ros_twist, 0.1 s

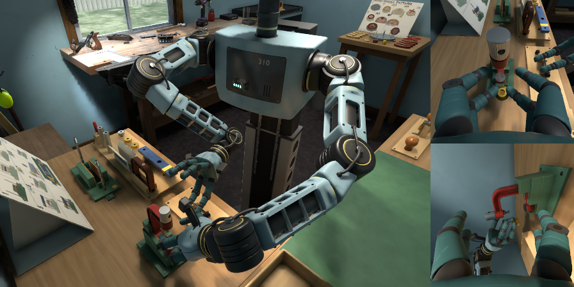R 478 18 148, 99 3 -13, -14 17 -98, 112, tips 19 -66 131, 19 66 131, -19 66 131, -19 -66 131. L 580 75 123, -13 -76 -64, -99 16 0, 42, tips 19 29 131, 19 -29 131, -19 -13 128, -19 13 128. Base. Camera 858 373 657, -67 -47 -57, -57 82 0

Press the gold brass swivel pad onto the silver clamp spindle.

right_twist: {linear: {x: 0.088, y: 0.016, z: -0.004}, angular: {x: -0.25, y: -0.17, z: -0.06}}
right_gripper: {position: 0.112}
right_thumb: {thumb_x: 0.000, thumb_y: 0.000, thumb_z: 0.000}
right_index: {index_x: 0.000, index_y: 0.000, index_z: 0.000}
right_middle: {middle_x: 0.000, middle_y: 0.000, middle_z: 0.000}
right_ring: {ring_x: 0.000, ring_y: 0.000, ring_z: 0.000}
left_twist: {linear: {x: 0.000, y: 0.000, z: 0.000}, angular: {x: 0.00, y: 0.00, z: 0.00}}
left_gripper: {position: 0.042}
left_thumb: {thumb_x: 0.000, thumb_y: 0.000, thumb_z: 0.000}
left_index: {index_x: 0.000, index_y: 0.000, index_z: 0.000}
left_middle: {middle_x: 0.000, middle_y: 0.000, middle_z: 0.000}
left_ring: {ring_x: 0.000, ring_y: 0.000, ring_z: 0.000}
cmd_vel: {linear: {x: 0.000, y: 0.000}, angular: {z: 0.00}}
